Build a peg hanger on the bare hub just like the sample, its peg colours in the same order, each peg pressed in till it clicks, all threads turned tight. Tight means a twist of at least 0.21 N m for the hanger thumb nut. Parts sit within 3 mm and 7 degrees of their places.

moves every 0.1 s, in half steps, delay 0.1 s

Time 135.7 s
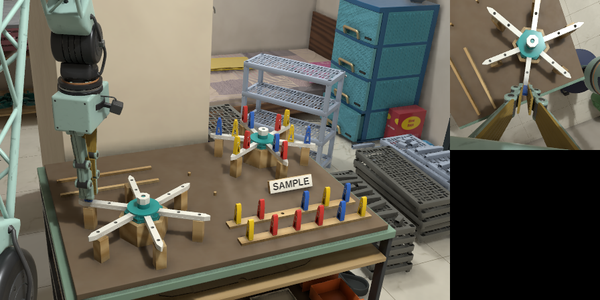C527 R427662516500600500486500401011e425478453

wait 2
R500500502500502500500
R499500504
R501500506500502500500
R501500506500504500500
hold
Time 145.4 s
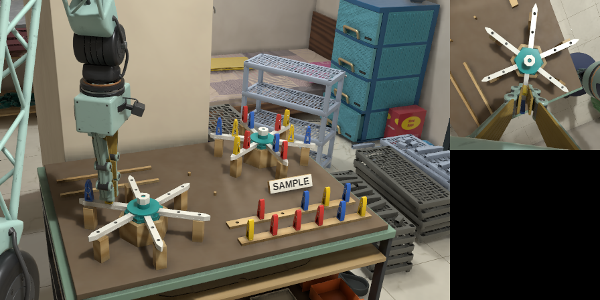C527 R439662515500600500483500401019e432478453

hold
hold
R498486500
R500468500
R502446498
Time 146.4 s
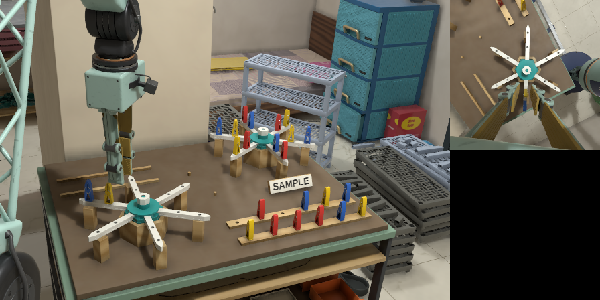C527 R449649514500600501472501404032e433472440

R617520490498540498500
R619520490498542498500
R617522490501542496500
R618524486499540494500
R615526487499540494500
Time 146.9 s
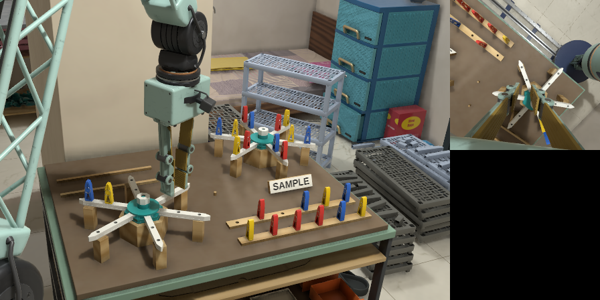C527 R483654511498600500435499424032e454477445

R617526490499540494500
R615528487499540494500
R613526489499540494500
R599526491499534494500
R580524492499528494500
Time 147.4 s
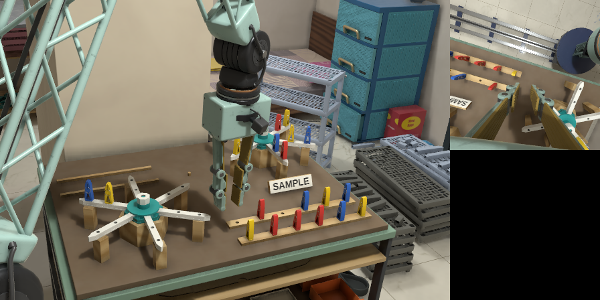C527 R510660509498600500414498450032e469482448

R554522494501518494500
R531520495501510494500
R514516500499506494500
R506510501499502496500
R500506500
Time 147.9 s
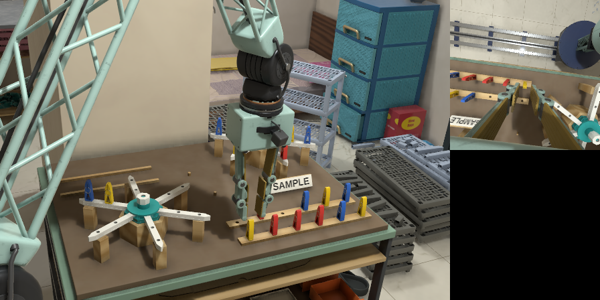C527 R520665508499600500408499461032e477487451

hold
hold
hold
R500514500
R500530498
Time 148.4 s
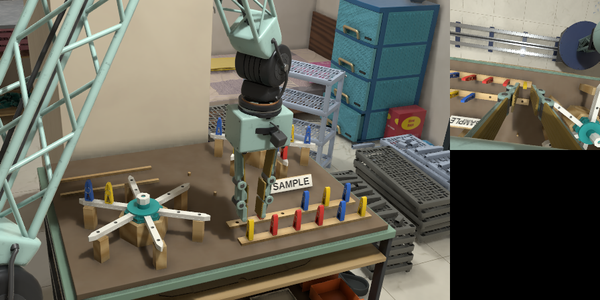C527 R520666508500600500408500461032e477487451

R502544498
R502546498
R502538500
R500526500
R500512500
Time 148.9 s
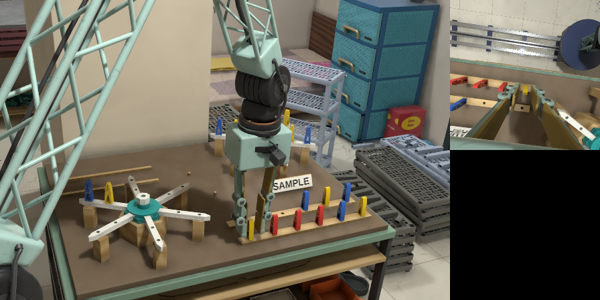C527 R521677507500600499408500461032e482492457

R500508500502500500468
hold
hold
hold
hold
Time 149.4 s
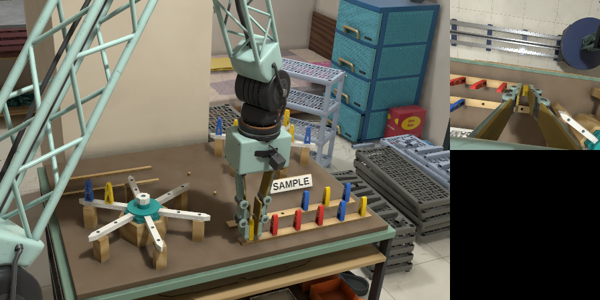C527 R521678507500600500408500461012e483493458

hold
hold
R500496500
R500490500
R498480500
R492470499500496500500
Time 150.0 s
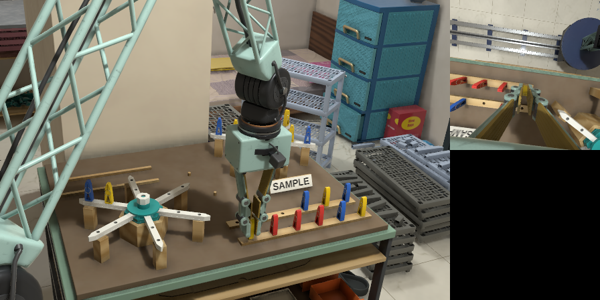C527 R521676507500600500408500461011e482493457

R477454494498484500500
R461442490498472500500
R438436484498456500500
R418438479500442502500
R402452477498430502500
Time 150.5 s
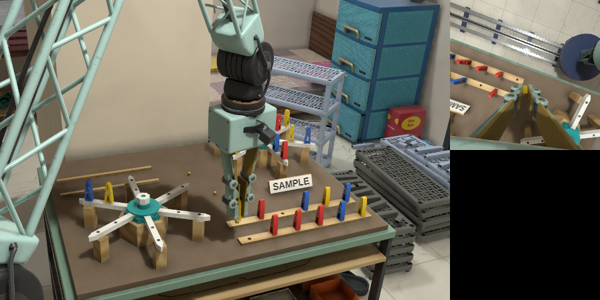C527 R507661504502600501426502433011e467481445

R393470473497422504500
R385486472497420504500
R385492470497420506500
R385496472497418506500
R385498472497416506500
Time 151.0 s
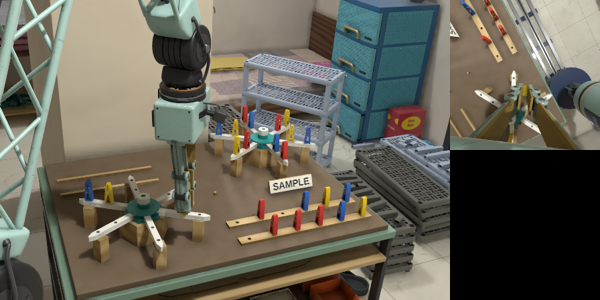C527 R480656497503600501484501401011e452474438

R383498470497416506500
R385496470497418506500
R393496473497424508500
R402498477497432508500
R420504480497444508500
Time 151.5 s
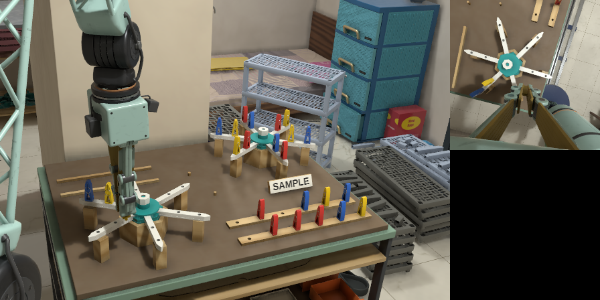C527 R450655489503600501556499417011e436469431

R440510485499456506500
R465518491499474506500
R483522495499488506500
R494518499
R498510500500498502500
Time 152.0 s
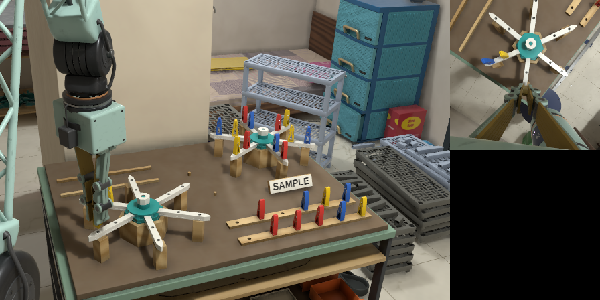C527 R439659486501600500577500437011e430469432

hold
hold
R500500500
hold
hold
R500504500
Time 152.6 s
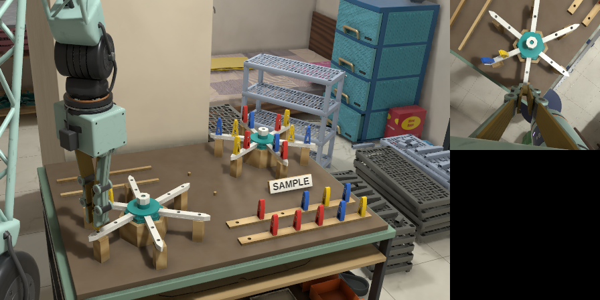C527 R439659486500600500578500437011e431469433

R500508500
R500512502
R500510502
R500510500
R500510498
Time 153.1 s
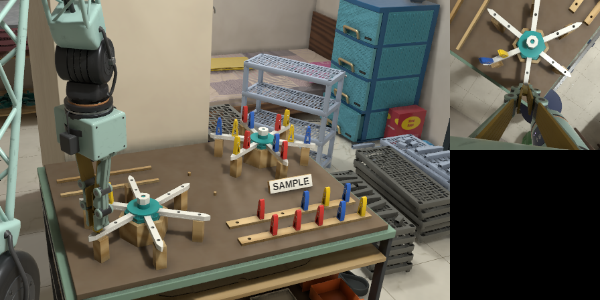C527 R439662486500600500578500437011e431470436

R500510500
R500510500
R500512500
R500500500
hold
hold
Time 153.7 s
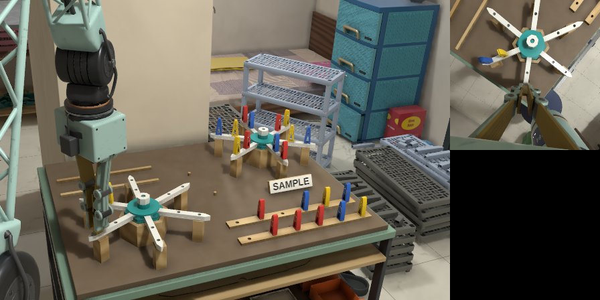C527 R439662486500600500578500437011e431471437

hold
hold
hold
R500500500500500500521
hold
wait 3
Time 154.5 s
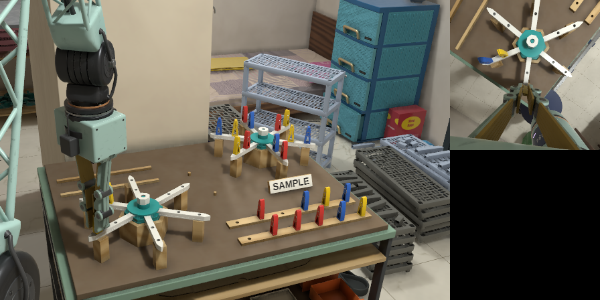C527 R439662486500600500578500437020e431471437

hold
hold
R500488500
R500470500
R504446501
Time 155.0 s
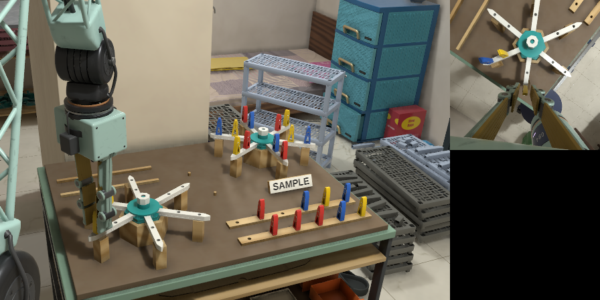C527 R439661486500600500578500437032e431470436

R509432505500498500500
R532446515500488500500
R562474530498478500500
R589500542498470502500
R602512548498466500500
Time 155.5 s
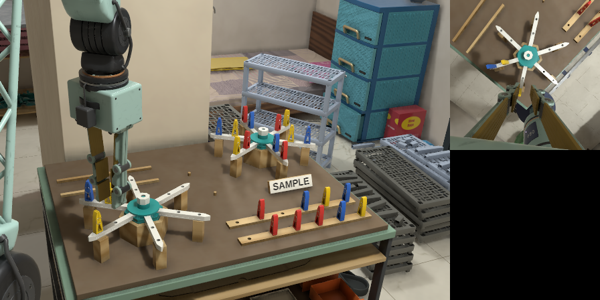C527 R448648491500600500585501447032e432466424

R609518551500464498500
R609520553501464496500
R611520552501464494500
R609522551501462494500
R610522549501462494500
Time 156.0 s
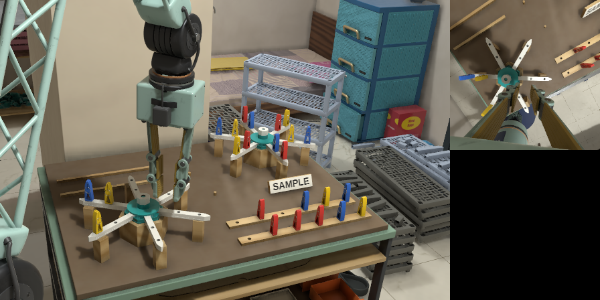C527 R477653505497600499598503478032e448473439

R609522551503464494500
R609522551503464494500
R609522551503464492500
R609524551503464494500
R607522551503464494500
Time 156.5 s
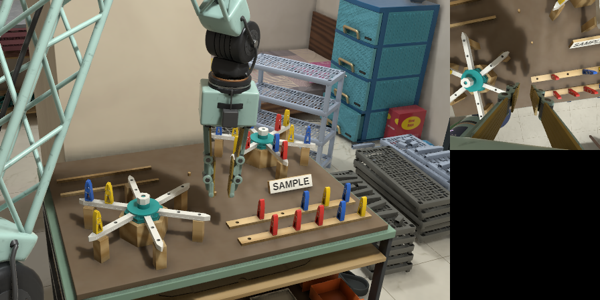C527 R506658519498600499599502513032e466484452

R596522545503468494500
R579522537503472494500
R559522525503480494500
R536520516503490494500
R517516509503496494500
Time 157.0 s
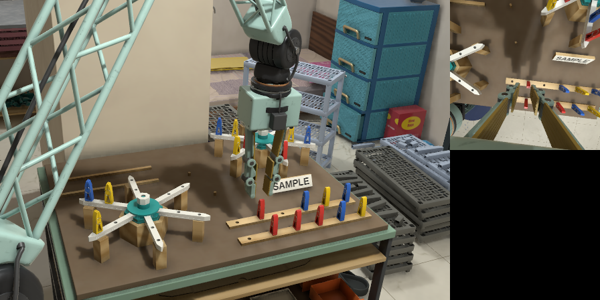C527 R527664529498600499593502537032e480494461

R506512503
R502508500
hold
hold
hold
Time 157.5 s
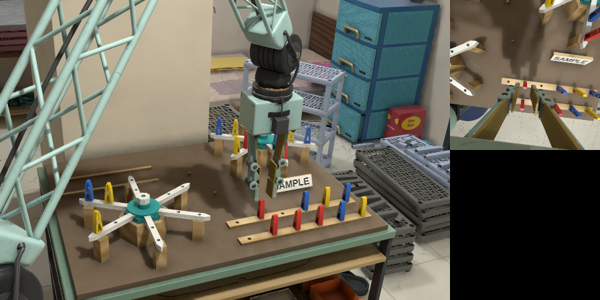C527 R528666530500600500592500538032e481496463

R500514500500498500500
R500530500
R500544502
R498546502
R498536502
